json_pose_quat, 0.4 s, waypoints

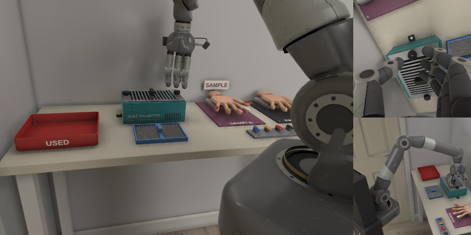R 615 -276 140, 7 -3 -100, -57 82 -6, 35, tips 0 -30 175, 30 28 178, 0 28 178, -30 28 178. Base. Camera 31 415 347, 60 -71 -37, -75 -66 6
{"arm": {"position": [0.615, -0.276, 0.140], "rotation": [0.028, -0.299, 0.954, -0.023], "gripper": 0.035, "thumb": [0.000, -0.030, 0.175], "index": [0.030, 0.028, 0.178], "middle": [0.000, 0.028, 0.178], "ring": [-0.030, 0.028, 0.178]}, "base": [0.000, 0.000, 0.000]}

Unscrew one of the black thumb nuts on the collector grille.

{"arm": {"position": [0.616, -0.278, 0.113], "rotation": [0.000, -0.162, 0.987, 0.000], "gripper": 0.036, "thumb": [0.000, -0.031, 0.176], "index": [0.030, 0.029, 0.178], "middle": [0.000, 0.029, 0.178], "ring": [-0.030, 0.029, 0.178]}}
